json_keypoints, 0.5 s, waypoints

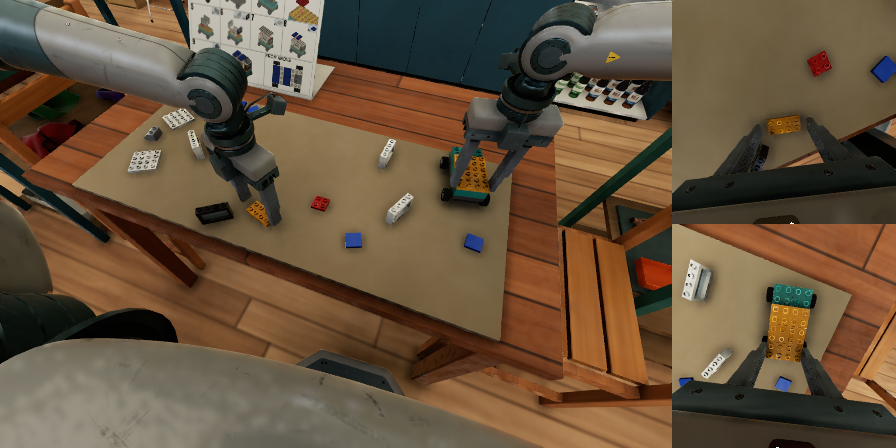R 570 -143 76, 0 0 -100, 11 -99 0, 63. L 418 265 41, 0 0 -100, -42 -91 0, 82. Base. Camera 123 20 514, 52 15 -84, 27 -96 0
{"right": {"points": [569.6, -142.7, 196.1, 565.5, -101.7, 76.1, 574.2, -184.0, 76.2]}, "left": {"points": [418.1, 265.6, 160.8, 396.8, 219.1, 40.9, 439.6, 311.7, 40.7]}, "base": [0.0, 0.0, 0.000]}

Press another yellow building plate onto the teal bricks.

{"right": {"points": [569.6, -143.4, 196.8, 564.7, -94.5, 76.9, 575.1, -191.7, 76.7]}, "left": {"points": [418.0, 265.9, 145.7, 396.7, 219.3, 25.7, 439.6, 311.9, 25.6]}, "base": [-0.1, -0.1, 0.000]}
